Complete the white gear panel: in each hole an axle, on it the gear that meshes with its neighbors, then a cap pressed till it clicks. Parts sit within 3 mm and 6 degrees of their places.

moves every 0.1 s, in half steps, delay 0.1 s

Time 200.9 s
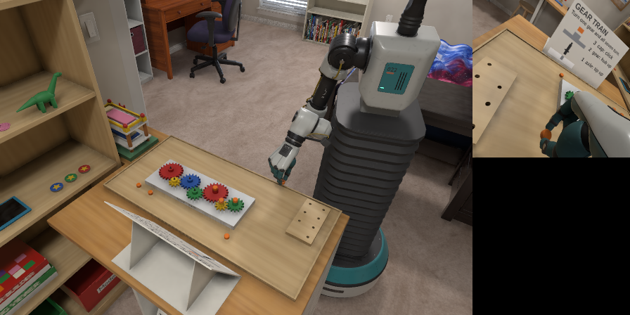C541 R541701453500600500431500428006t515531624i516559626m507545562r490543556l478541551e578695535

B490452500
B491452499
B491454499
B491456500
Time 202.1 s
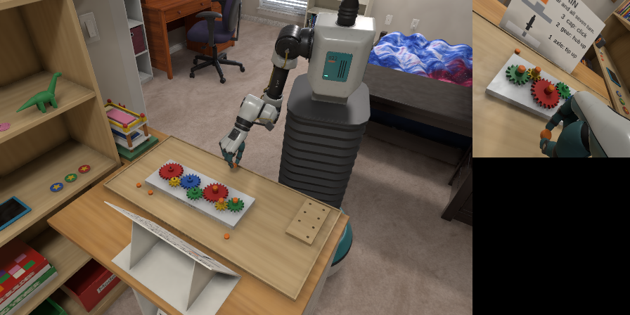C541 R500701474500600500431500428006t515531624i516559626m507545562r490543556l478541551e539695555

hold
hold
hold
hold
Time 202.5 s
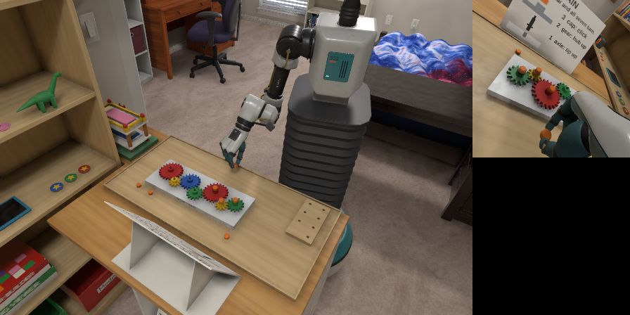C541 R500701474500600500431500428006t516531624i516558625m507545562r490543556l478542551e539695555

hold
hold
R491488491500504500500
R476480481500510500500
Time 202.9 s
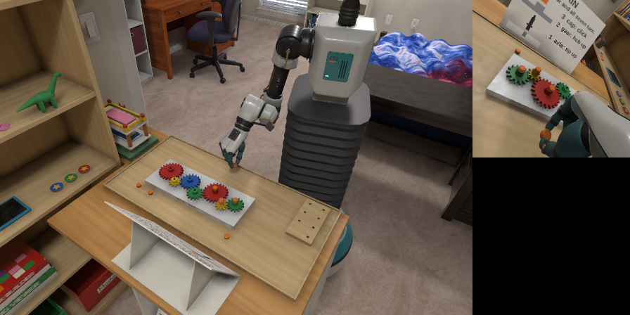C541 R500701474500600500430500428006t516531624i516558625m507545562r490543556l478542551e538695555

R454480465500518500500
R440486451500526500500
R431490446500532500500
R429494444500536502500
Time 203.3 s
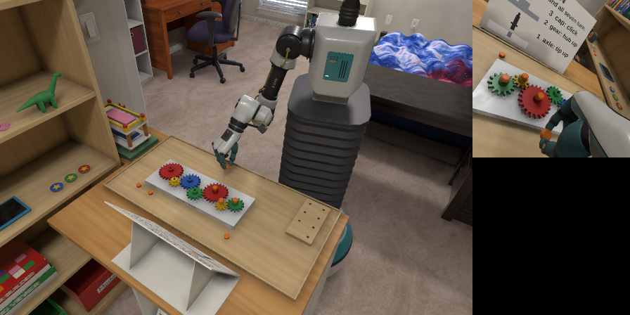C541 R491698468500600500423500437006t516531624i516558625m507545562r490543556l478542551e530693547

R429496444500540502500
R427496444500540502500
R430498448500534502500
R434502453500530502500
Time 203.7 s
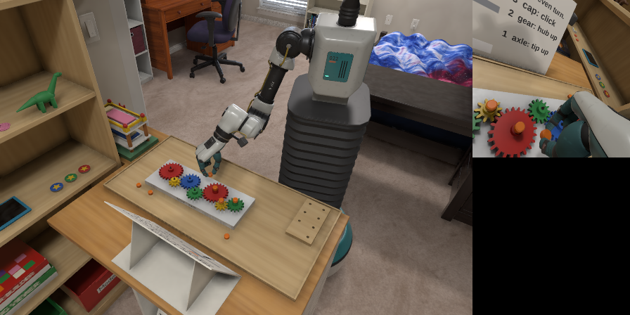C541 R476698457500600500409500459006t516531624i516558625m507545562r490543556l478542551e523690531

R451508463500520502500
R467510475500512502500
R485506488500506502500
hold
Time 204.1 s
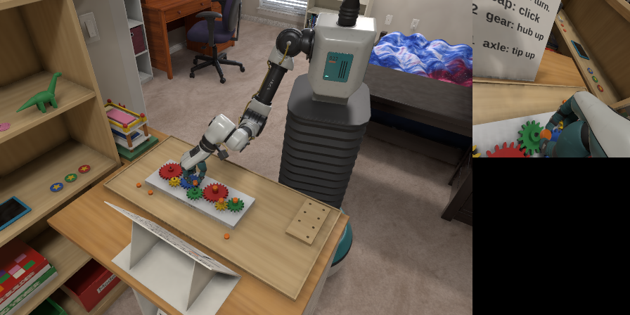C541 R464700449500600501403500474006t516531624i516558625m507545562r490543556l478542551e520686520

hold
hold
hold
hold
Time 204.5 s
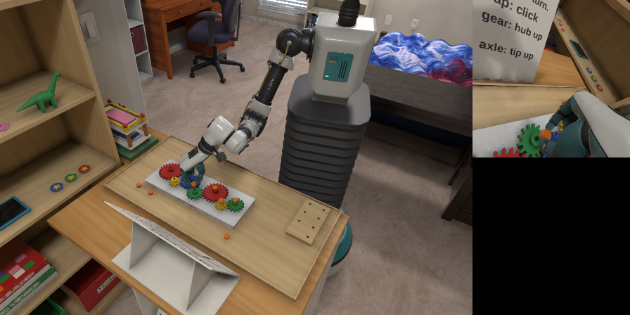C541 R464700448500600500403500475006t516531624i516558625m507545562r490543556l478542551e520686520

R504496503
hold
hold
R502496502
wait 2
R504506499
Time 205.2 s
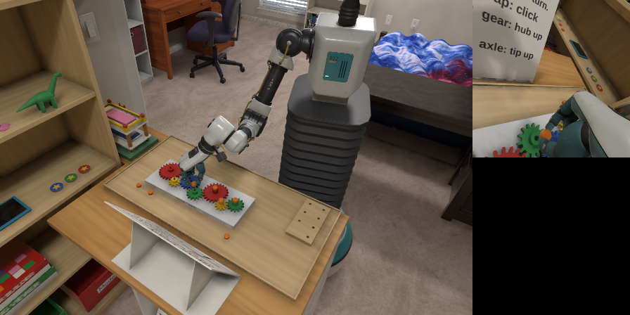C541 R464700449500600500403500475006t516531624i516558625m507545562r490543556l478542551e520686521

R506516497
R506518499
R504512501
R502510502
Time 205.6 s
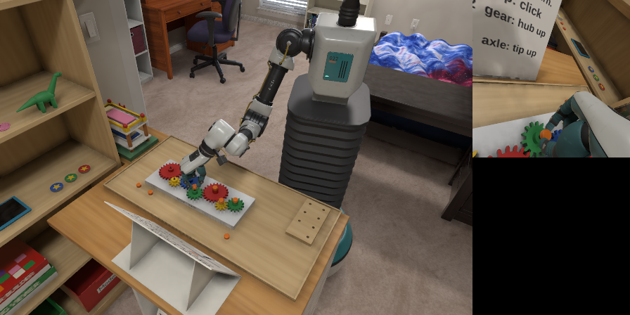C541 R465704448500600501403500475006t516531624i516558625m507545562r490543556l478542551e521687521

R502512500
hold
hold
R502496502
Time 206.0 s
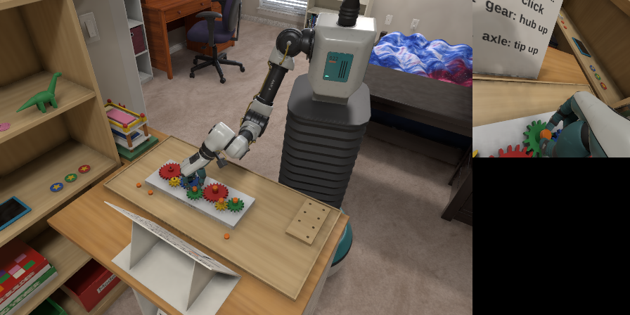C541 R465706448500600501403500475006t516531624i516558625m507545562r490543556l478542551e522687521

hold
hold
Rt501509498i501492498
R504494501t500503499i500497499
Rt500499500i500501500
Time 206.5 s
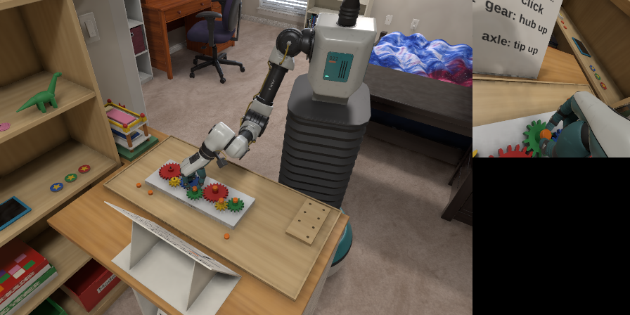C541 R465706448500600500403500475006t516531624i516559626m507545562r490543556l478542551e522687522

R506492501t500496500i500503500
R511486493t500495500i500505500
R519480482500502500500t500491500i500512499m500499505r500500503l501498502
R531480462500504500500t499495500i499509499m500499504r500499504l500499503
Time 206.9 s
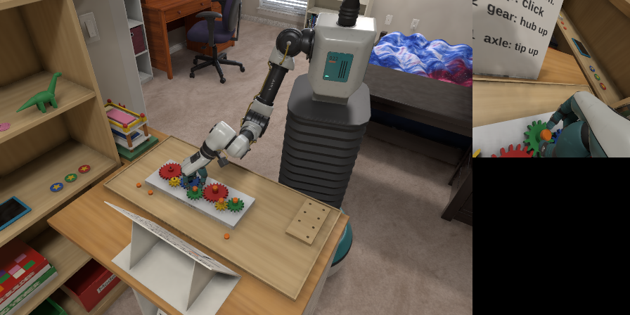C541 R466704446500600500403500475014t516525624i516565626m507544563r490543556l478542551e523687519

R544486443500508500500t499498500i499506500m500499508r500498507l500499504
R554492429500512500500t500501500m500499507l500499503
R562494418500516500500m500500506r500500503l501498504
R564494414500516500500i500499500m500500502r500500502
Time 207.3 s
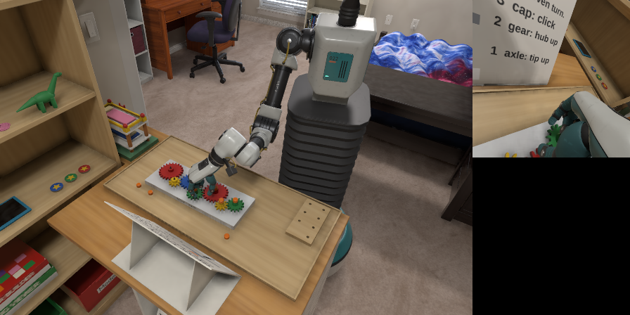C541 R474703435500600501402500481019t515523624i515571626m507543571r490541563l478540555e531685508

R566496414498516500500m500501502r500500502l501499504
R564502416498516500500l500500502
R563508420500516500500r500500501
R554518429500512502500r500499501
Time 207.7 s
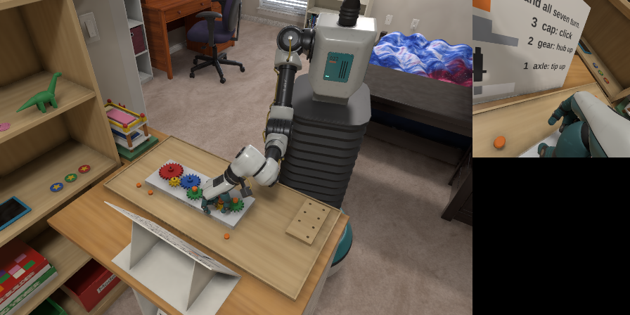C541 R488703415501600501400501494019t515523624i515571626m507544574r490541565l478539559e544674488

R544526443498510502500
R527532467498506500500
R514530486
R504520499
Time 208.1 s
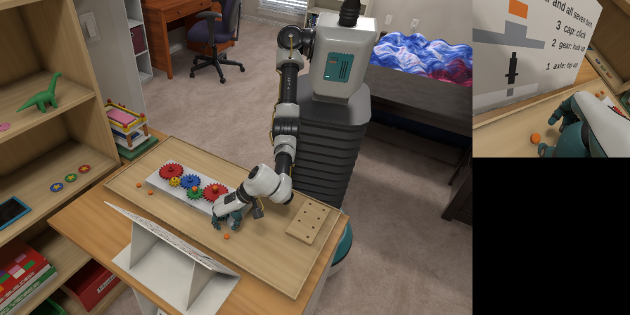C541 R494709406500600500400500499019t515523624i515570626m507544574r490540566l478539559e546668482

hold
hold
hold
hold
R502516502t500504500i500494500
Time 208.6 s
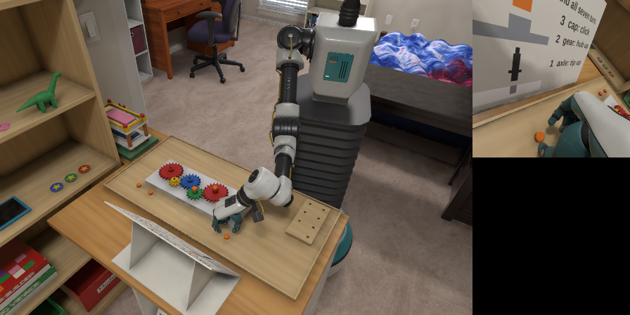C541 R494711406500600500400500499019t515523624i515570626m507544574r490540566l478539559e546668482

R502534502
R504534503t500504500i500494500
R502518500t500504500i501494500
Ri501494500
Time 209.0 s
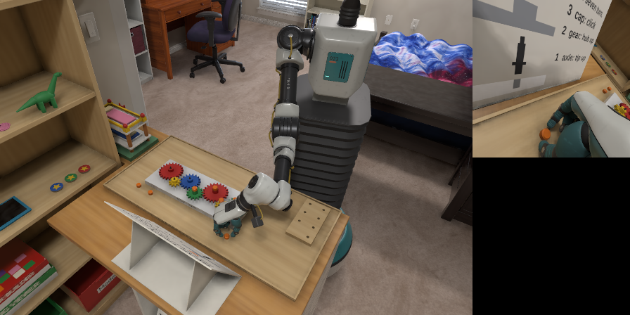C541 R494717406500600500400500499011t515528624i515564626m507544574r490540566l478539559e546669483

Rt500504500i501494500
Rt500504500i501494500
R504494503t499501500
R504480503t500503499i501494498
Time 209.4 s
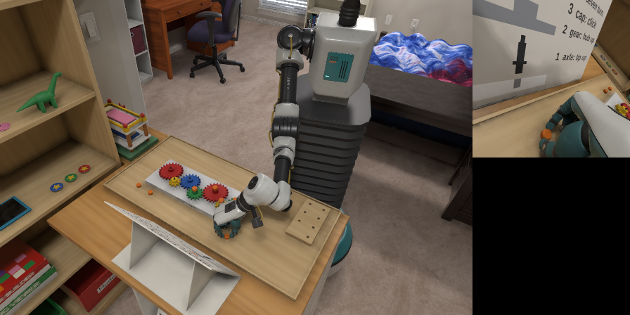C541 R494717406500600500400500499007t515530625i516560627m507544574r490540566l478539559e546669483

R501464504t500508497i501491496m500500497r500501498l501501498
R494442511t501513496i501489495r500500497
R486430526i501490496m500500497l501501497
R471428549t502512497m500500497r500500497
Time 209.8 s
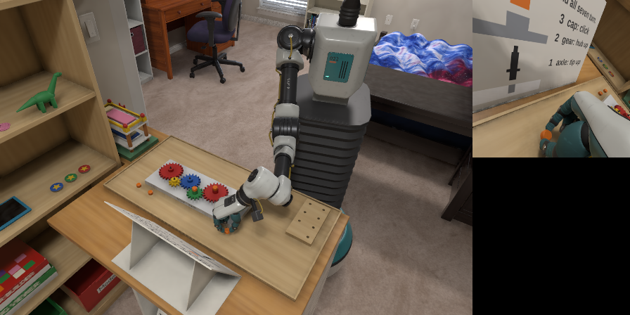C541 R494710408500600500400500499006t515530624i516558625m507544571r490540564l479540557e546669483

R461436567m500500497r500500497l500500498
R451454580m500500497l500500498
R446470587m500500497r500500497l500500498
R443486589502502500500
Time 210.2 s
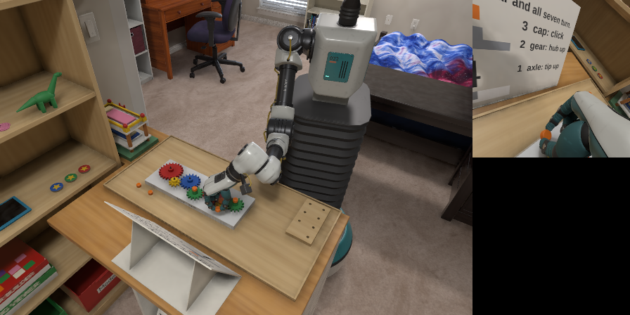C541 R484698424500600499400500499005t516531624i516558625m507544568r490540560l479540554e541677493

R443492591t501511497i502489497m500500497r500501497l500501498
R443496591
R443496591m500500497r500501498l500501498
R443496591
